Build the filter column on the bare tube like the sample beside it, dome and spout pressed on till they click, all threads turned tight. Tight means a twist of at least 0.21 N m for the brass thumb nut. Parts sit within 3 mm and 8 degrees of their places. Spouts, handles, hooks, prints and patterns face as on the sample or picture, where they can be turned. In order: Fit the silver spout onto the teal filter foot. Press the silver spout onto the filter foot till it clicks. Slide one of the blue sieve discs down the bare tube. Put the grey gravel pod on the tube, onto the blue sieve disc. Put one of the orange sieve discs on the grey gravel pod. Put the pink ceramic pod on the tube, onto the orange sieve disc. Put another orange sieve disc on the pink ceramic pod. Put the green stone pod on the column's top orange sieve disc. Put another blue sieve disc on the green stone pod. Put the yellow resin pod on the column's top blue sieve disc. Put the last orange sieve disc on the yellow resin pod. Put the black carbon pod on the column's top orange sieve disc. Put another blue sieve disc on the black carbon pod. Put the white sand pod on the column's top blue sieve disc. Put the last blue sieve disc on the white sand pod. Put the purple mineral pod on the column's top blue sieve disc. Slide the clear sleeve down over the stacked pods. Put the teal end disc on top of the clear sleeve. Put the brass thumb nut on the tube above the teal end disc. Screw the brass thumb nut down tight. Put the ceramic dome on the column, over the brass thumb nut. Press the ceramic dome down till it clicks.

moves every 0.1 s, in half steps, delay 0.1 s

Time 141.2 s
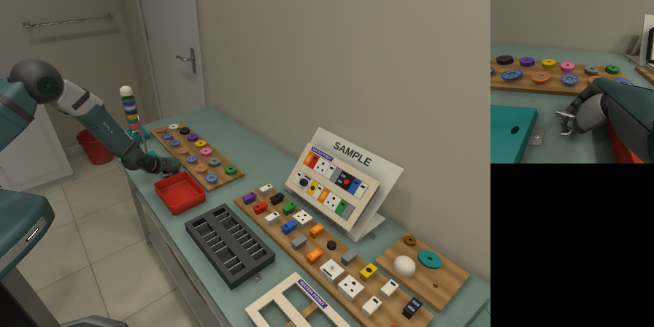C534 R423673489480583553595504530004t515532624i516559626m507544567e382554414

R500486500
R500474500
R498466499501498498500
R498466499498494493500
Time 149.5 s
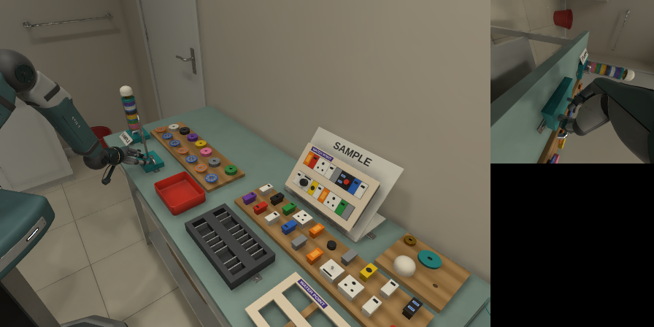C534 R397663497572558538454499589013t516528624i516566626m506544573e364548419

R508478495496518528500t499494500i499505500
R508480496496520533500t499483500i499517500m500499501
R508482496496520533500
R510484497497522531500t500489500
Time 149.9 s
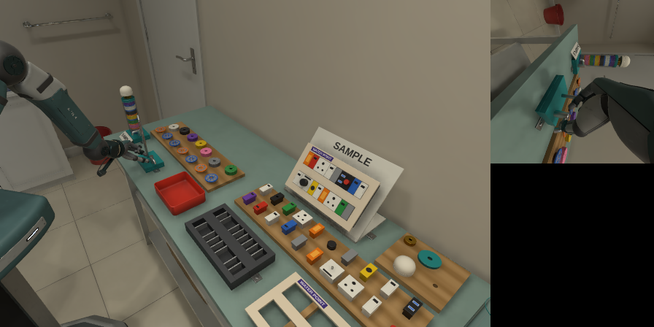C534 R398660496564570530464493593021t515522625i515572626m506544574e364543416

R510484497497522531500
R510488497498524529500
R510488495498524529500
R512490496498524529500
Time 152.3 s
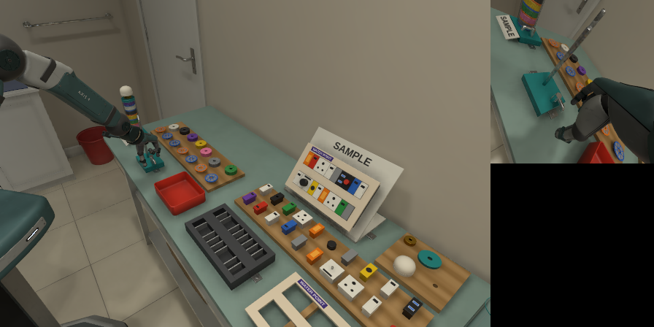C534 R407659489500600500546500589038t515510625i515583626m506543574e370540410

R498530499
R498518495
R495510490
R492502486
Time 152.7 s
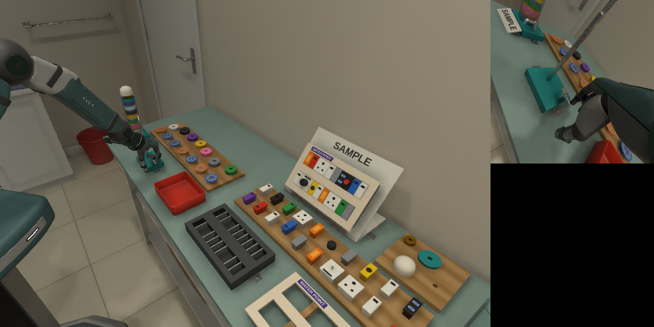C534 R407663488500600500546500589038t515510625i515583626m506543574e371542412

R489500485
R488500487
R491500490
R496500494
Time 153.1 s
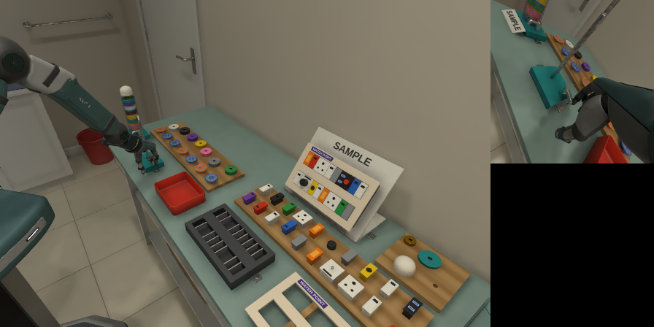C534 R405664485500600500546500589038t515510625i515583626m506543574e370541411

hold
hold
hold
R493498497500498500500
R488500493
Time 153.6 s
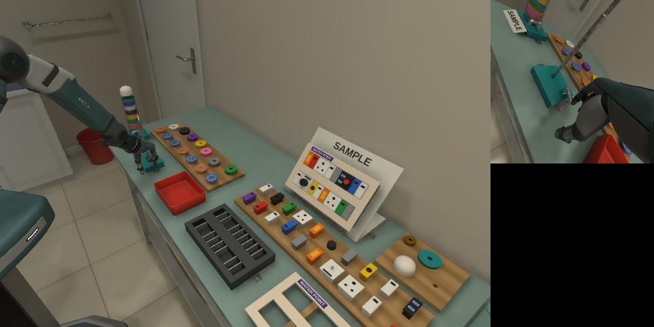C534 R404663485500600500546500589038t515510625i515583626m506543574e370540411

R482500491500498500500
R479500492500496500500
R476500495
R475500497500496500500
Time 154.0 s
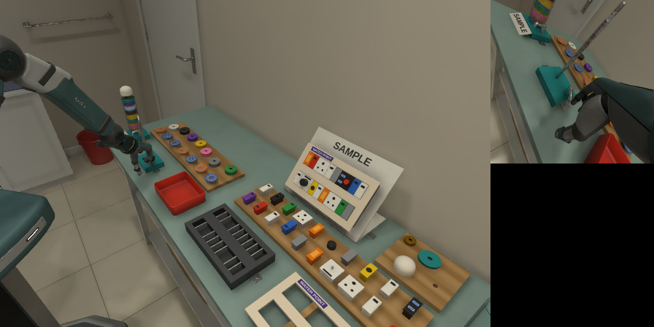C534 R401663484500600500544500590038t515510625i515583626m506543574e369539410

R478500500500496500500
R482500502
R489500502500498500500
hold
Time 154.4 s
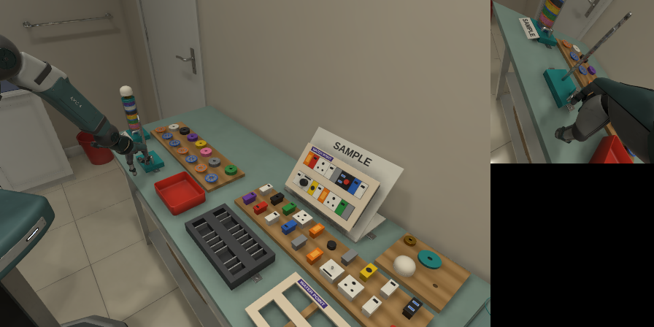C534 R397664484500600500542500591038t515510625i515583626m506543574e367538410

hold
hold
R497500501
R492500504500498500500
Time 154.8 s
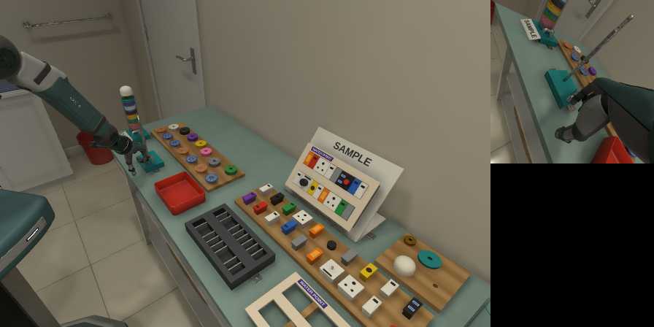C534 R396663484500600500541500591038t515510625i515583626m506543574e367538410

R490500505
R492498504
hold
hold
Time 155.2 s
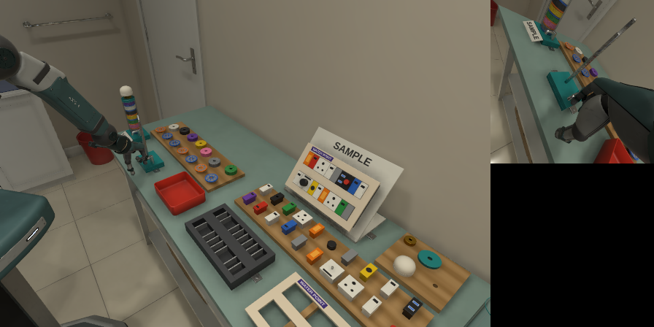C534 R395663485500600500541500591038t515510625i515583626m506543574e366538411

hold
hold
R501500496
R504498495
R504482495
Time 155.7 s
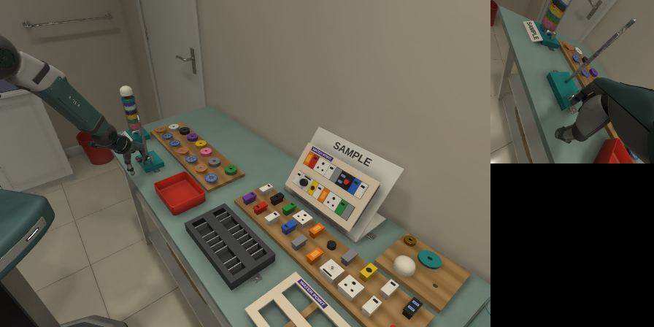C534 R395663484500600500541500591038t515510625i515583626m506543574e366538411

R506466502
R510460519
R517466534
R519484539
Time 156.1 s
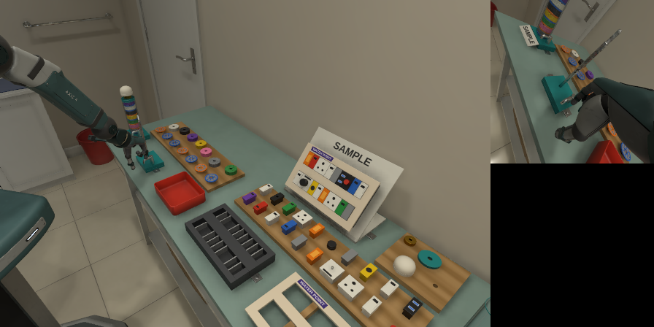C534 R397657486500600500541500591038t515510625i515583626m506543574e365536408

R516498532
R508504518
hold
hold
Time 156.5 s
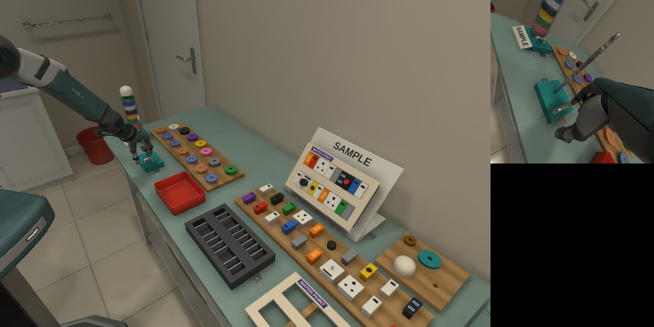C534 R399656492500600500541500591038t515510625i515583626m506543574e366538410

hold
R500504500
R500508500499502502500
R500510500
R499510497500500500500
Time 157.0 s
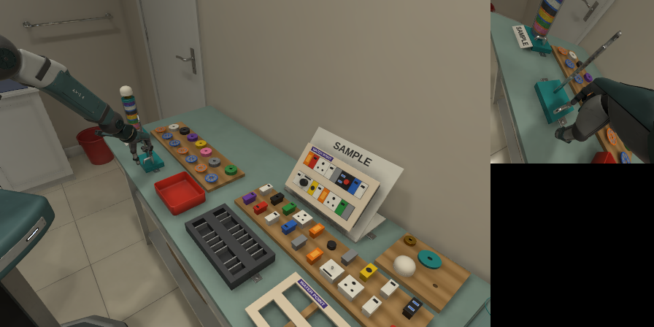C534 R399657492500600500541500591038t515510625i515583626m506543574e367539411

R500514496
R500514494
R500514494
Ri501498500
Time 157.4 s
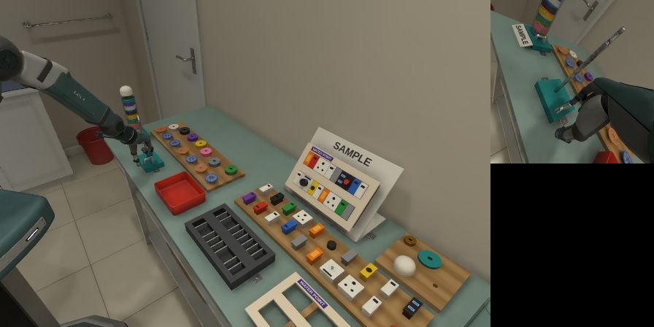C534 R399658492500600501541499591038t515510625i514585626m506543574e367539411

hold
Ri501497500
R498514495i501496500
R496522494
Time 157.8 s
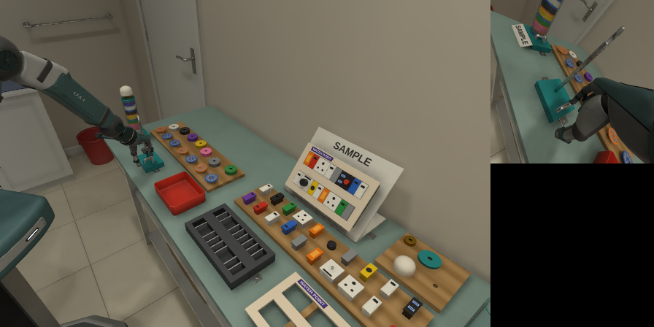C534 R399659492501600502541498591039t515510625i515586625m506543574e367540411

R495530492i501495500
R495530490
Ri502494501
R498528495
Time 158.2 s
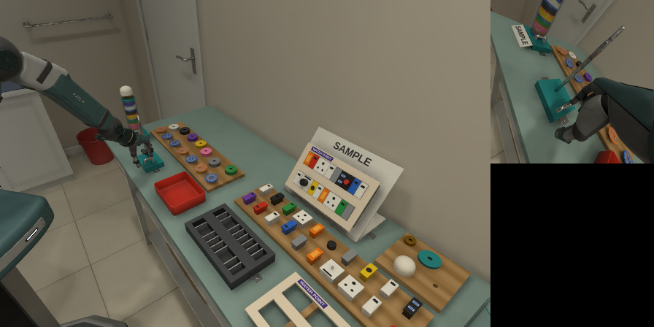C534 R399659491502600504541496591039t515510625i514586624m506543574e367540411

Ri502493502
R496530494i502492501
R495536492
R493542491
Ri503492501
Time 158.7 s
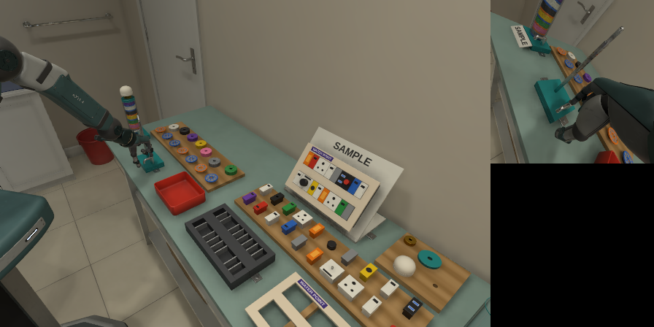C534 R399659492502600505542494591039t515510625i514585625m506543574e367540412

Ri503491501
R494540493
Ri503489502
hold
R493546491i504488501
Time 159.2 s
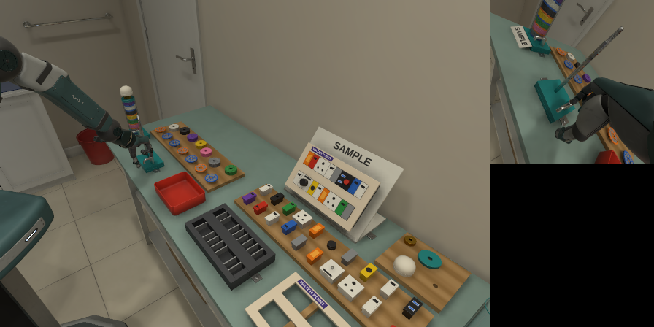C534 R399659491503600506542493591039t515510625i514586625m506543574e367540412

R493550491
Ri504488500
R493550491i504487500
Ri504486500
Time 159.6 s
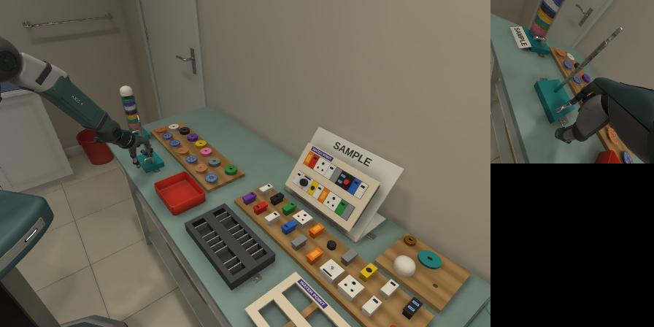C534 R399660491503600508542492591039t515510625i514586625m506543574e367540412

hold
R491546490i504485501
R491528490
R492508493i504484501
R493490495i504482500
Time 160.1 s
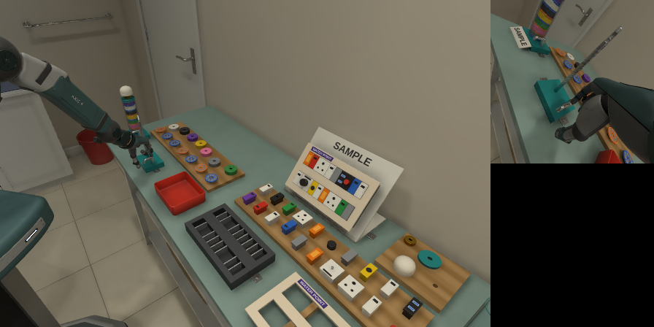C534 R399659491503600507542493591040t515510625i515587626m506543574e367540411

R493474497i503482499
R500464511494500504500i500494499
R511466532499504504500i497509500
R527478559501512509500i497512500
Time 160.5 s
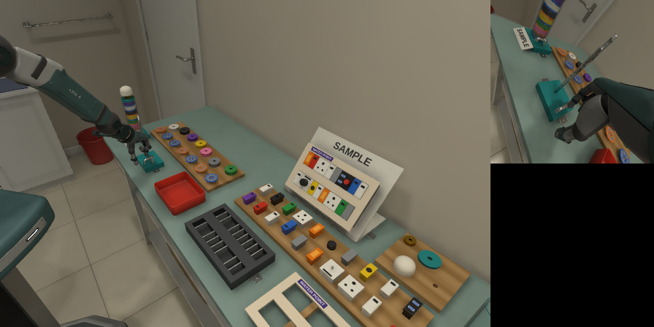C534 R398655491500600501542499591031t515510625i518570625m506543574e366537409

R538484582505520515500i498510500
R542486588508528518500
R542484586512530519500
R542484582515532518500
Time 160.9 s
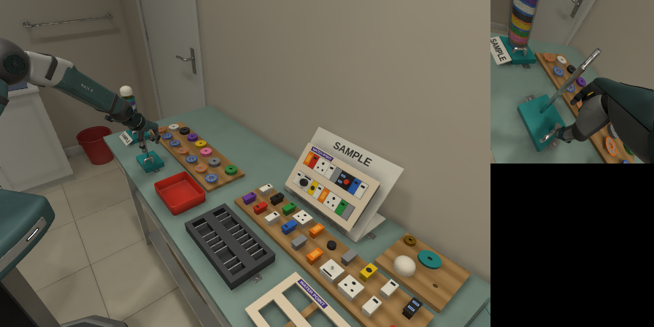C534 R405651506491600505553501585037t515511625i515582626m506543574e369544414

R541486579517532517500
R543498580519530518500
R543514580520528516500
R535542573519524513500
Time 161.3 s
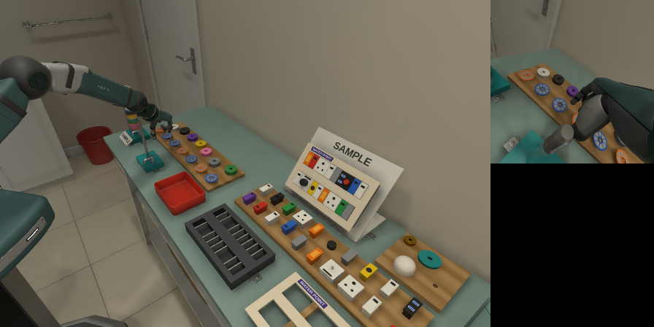C534 R413648524481596518571501571037t515511625i515583626m506543574e373556421

R527562559515518510500
R516564536509510505500
R509552516
R503530503
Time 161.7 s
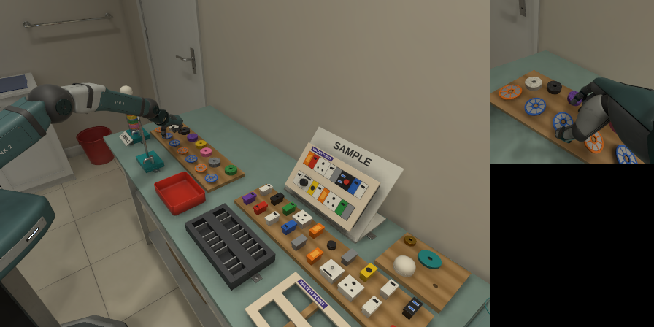C534 R419658536476592530579501561037t515511625i515583626m506543574e376574427

hold
hold
hold
R503512499
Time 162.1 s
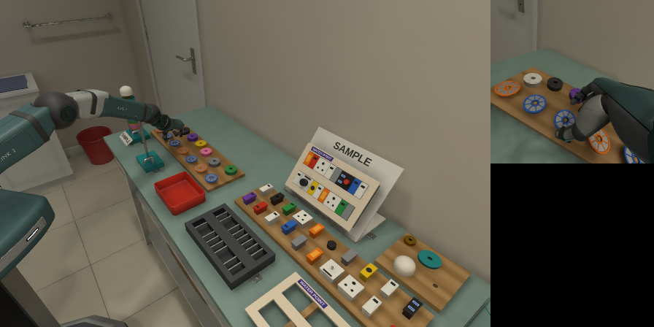C534 R419662537476592530579500561037t515511625i515583626m506543574e376578428

R503526499t500501500
R501530498t500506500i500496500m500500499
R498524499t500502500i499497500m500501500
R498514499t500504500i500496500m500500499
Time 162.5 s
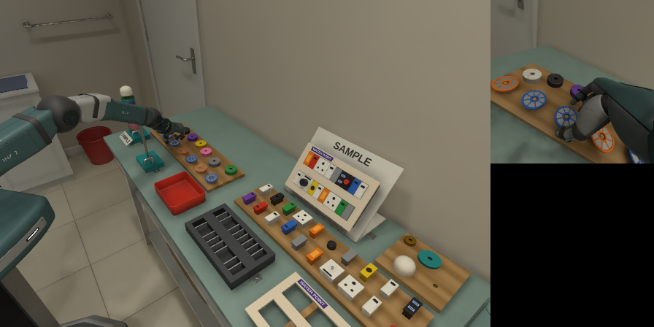C534 R419667537476592530579500561033t515514625i515580626m506543574e377581429

Rt500499500i500500499m500500501
Ri500501500
Rt500504500i500495500
Ri500495500
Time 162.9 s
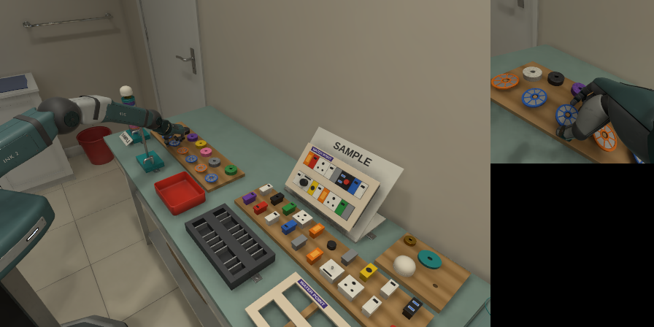C534 R419668537476592530579500561033t515514625i515580625m506543574e377582429

Rt500505500i500495500
Ri500498500m500500499
Rt501506499i501494499m500500497
hold
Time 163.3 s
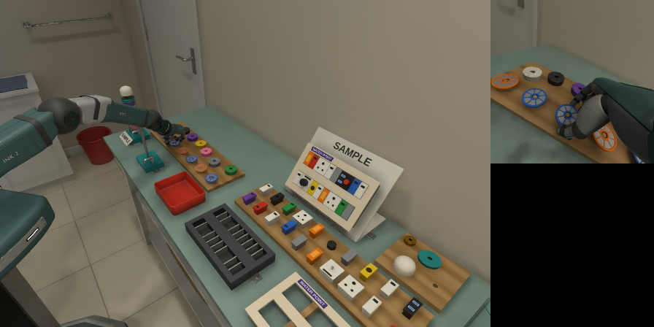C534 R419668537477592530579500561029t515516625i515577625m506544573e377582429

Rt500507499i501492499m500500497
Rm500500497
Rm500500497
Rm500500497
hold
R500498500m500500497
R500490500
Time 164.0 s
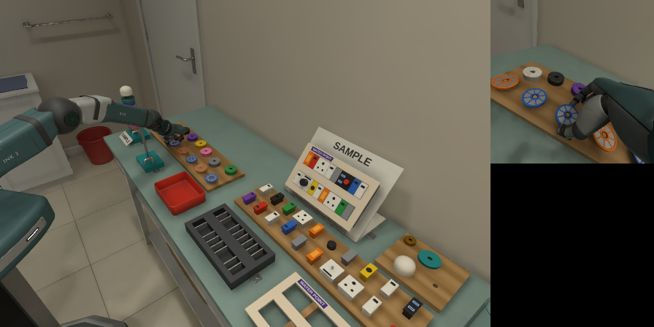C534 R419668537477592530579500561029t515516625i515576625m506544568e377582429

R500478500
R495452496m500501498
R486430491
R476410485500498500500
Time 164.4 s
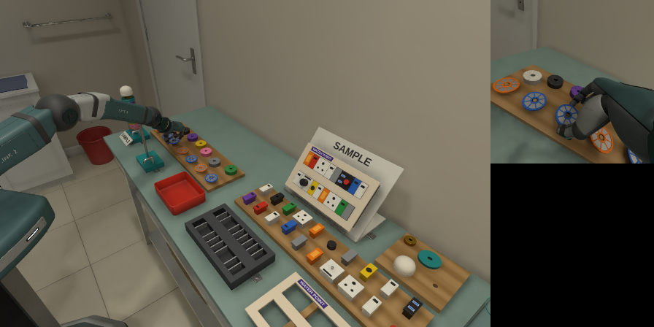C534 R419661537476592531579500561029t515516625i515576625m506544565e376574427

R468404477
R466400472500498500500
R464398470500498500500
R470396467
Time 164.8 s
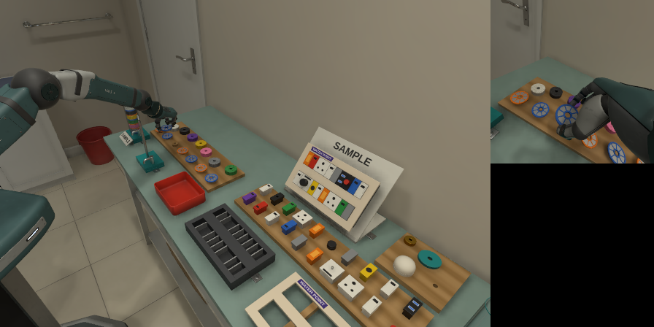C534 R413644533476592531579500562029t515516625i515576625m506545564e372559423

R475398465
R477402457497498501500
R472410449
R457436437
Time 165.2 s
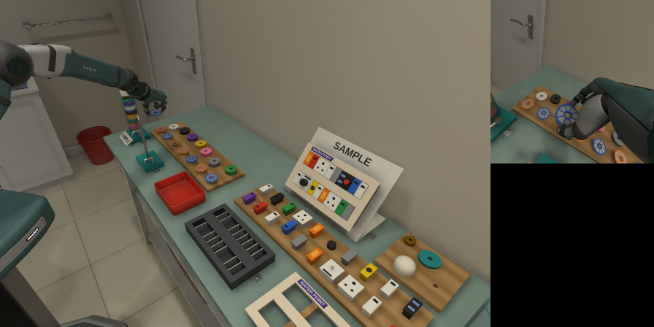C534 R407620524476592530578500563029t515516625i515576625m506545564e366538410

R446464433500496500500
R450492445
R464508465498496499500
R480512486
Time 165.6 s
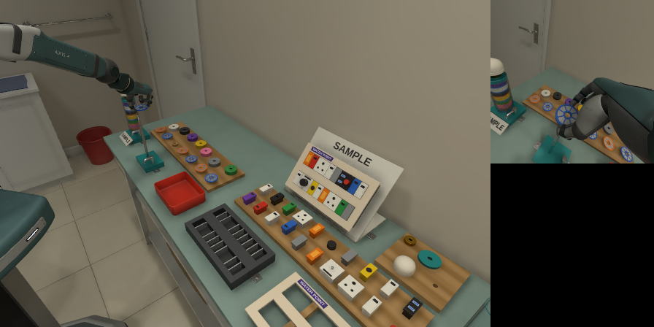C534 R398614511475592531577499564029t515516625i515576625m506545564e360528401

hold
hold
hold
R498508499500500500500
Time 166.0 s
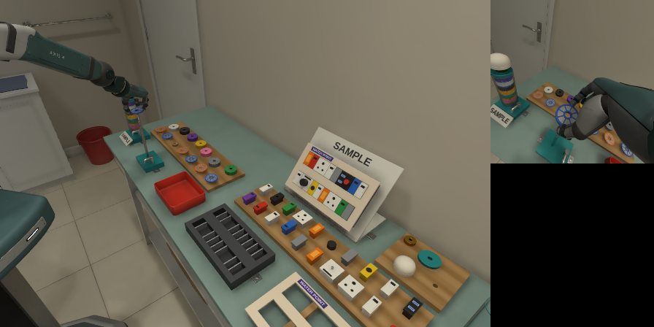C534 R396615510475592530576500565029t515516625i515576625m506545564e360528401

R498518499
R500534500
R500544500
R501554498
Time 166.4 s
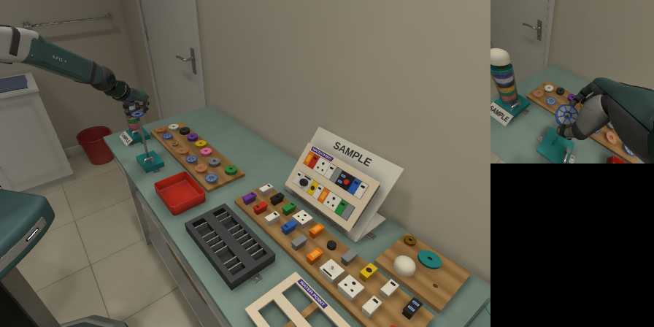C534 R396620510475592529576500565029t515516625i515576625m506545564e360529402

R501560498
R501578498
R500598500
R500608500
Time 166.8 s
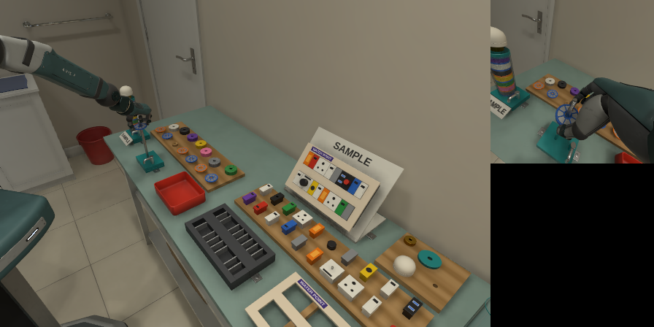C534 R396635510475592529576500565029t515516625i515576625m506545564e362534407

R500610500
R500608500
R500600500
R501576498
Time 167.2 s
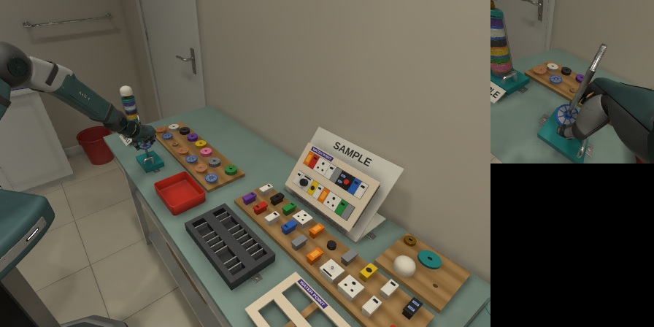C534 R396657511475592529576500565029t515516625i515576625m506545564e366545416

R501548498t501506500i500495500
R501522498t500502500i500498500
Rt500499500i500501500
Rt500497500i500503500
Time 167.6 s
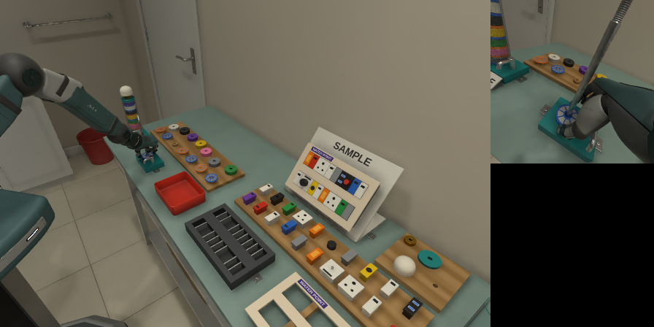C534 R396667510475592529576500565030t515516625i515577625m506545564e368552421

R500500500t500496500i500503500
hold
Rm500499504
Ri500501500m500500506
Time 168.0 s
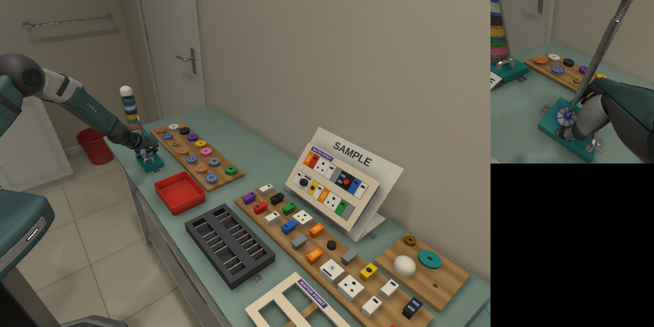C534 R396667511475592530576500565035t515512625i515580625m506545564e368552421

Rm500500506
Rm500500506
hold
Rt500501500
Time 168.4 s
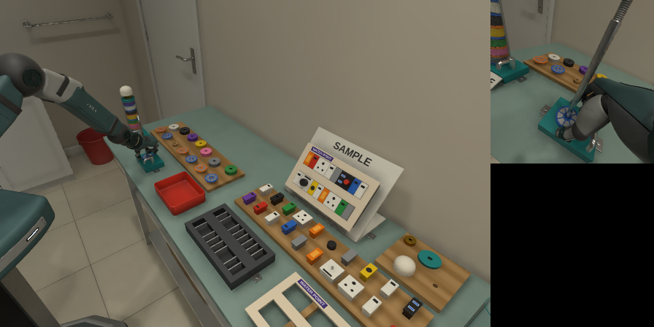C534 R396667510475592530576500565035t515512625i515581625m506544572e368552421

Rm500500501
R501498498t500498500i500503500
R501490498
R503480499i500502500
R514462497500504500500
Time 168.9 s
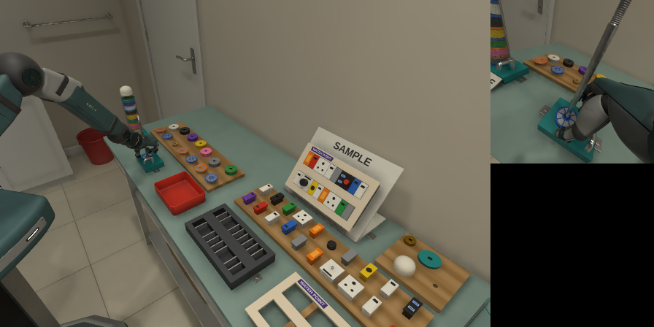C534 R396665510475592530576500565038t515511625i515583625m506544574e368552421

R533448493501508503500
R559448484503516503500
R584458480505520504500
R598474477507524505500
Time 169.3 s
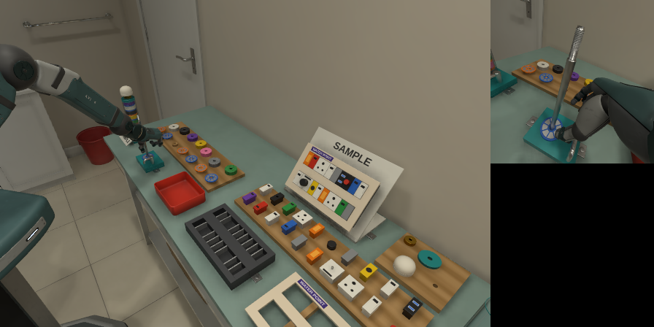C534 R405656508476591533581500559038t515510625i515583625m506544574e369547416

R605488477509526505500
R606500478511528506500
R606508480511528504500
R608514480511526504500
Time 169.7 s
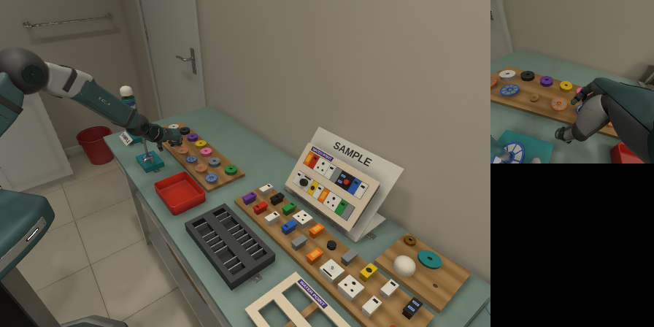C534 R426654504479588543590501543038t515510625i515583625m506544574e377547413

R608520480511526504500
R607522482512524502500
R604520484512522502500
R603518483508520501500
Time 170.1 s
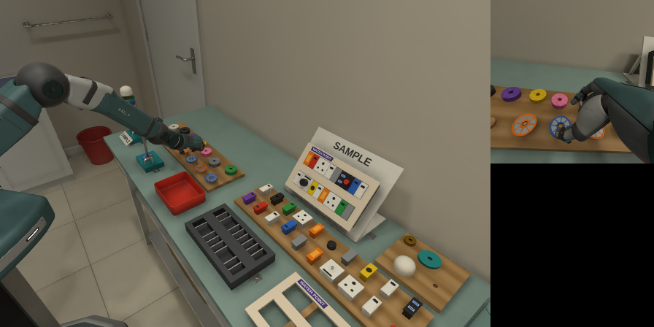C534 R447657501485583553596500526038t515510625i515583625m506544574e386555412

R598516483506518500500
R576518486504512500500
R549518488
R522512493500502500500
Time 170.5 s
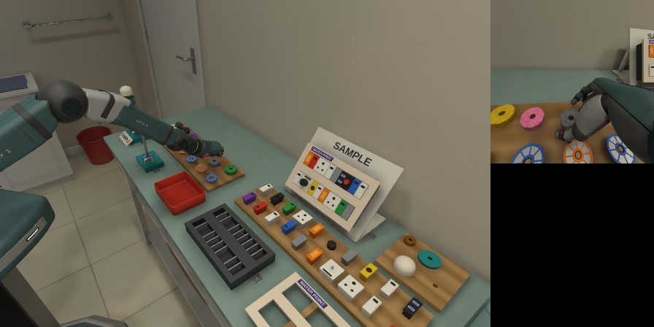C534 R465661499491581558599500516038t515510625i515583625m506544574e394564411

hold
hold
hold
R503512499
R503526499t501503500i500497500
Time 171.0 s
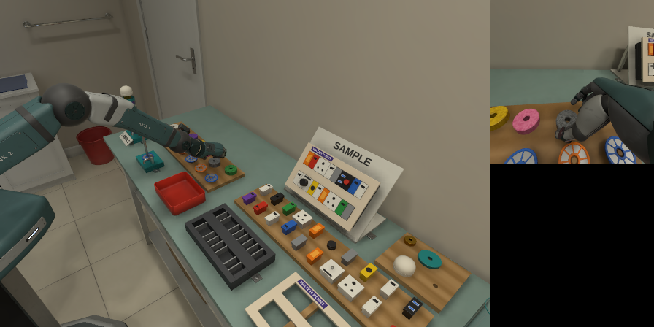C534 R467662498491581557599500515038t515510625i515583625m506544574e396566411

R500532500500500500500i500496500
R500526500i500498500
R498514499t500503500i500497500
Rt500499500i500499500
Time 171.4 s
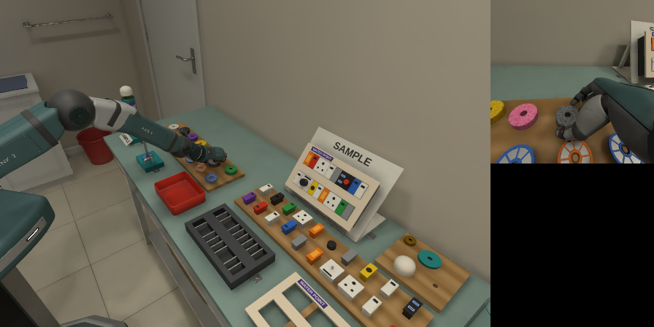C534 R467668498491581557599500515034t515513625i515580625m506544574e397571412

Rt500500499i500501500
Rt500504500i500495500
hold
Rt500505500
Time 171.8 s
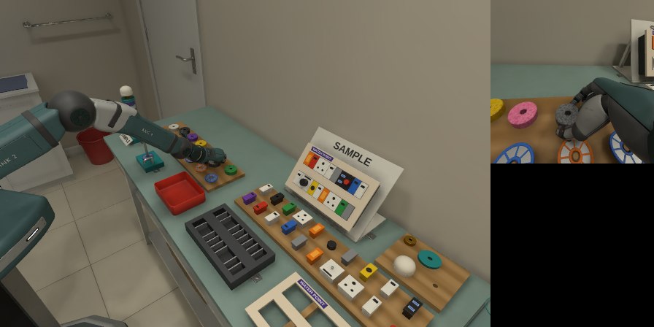C534 R467668498491581557599500515031t515515624i515577626m506544574e397571412

Rt500502500i500498500
Rt500506499i501494499m500500498
Rt500507499i501492499m500500497
Rm500500497
Rt500509499i500491499m500500497
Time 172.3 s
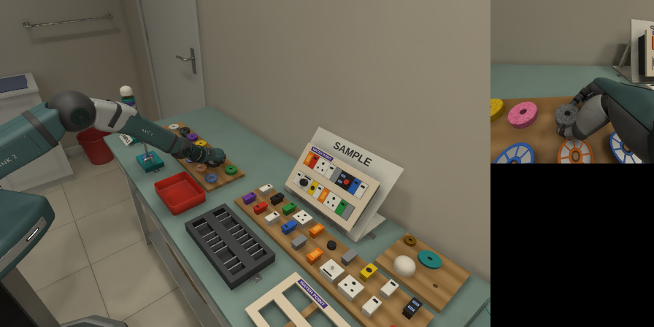C534 R467668498491581557599500515028t515516624i515576625m506544571e397571412

Rm500500497
Rm500500497
hold
Rt501509499m500500497
R500492500
R497482501
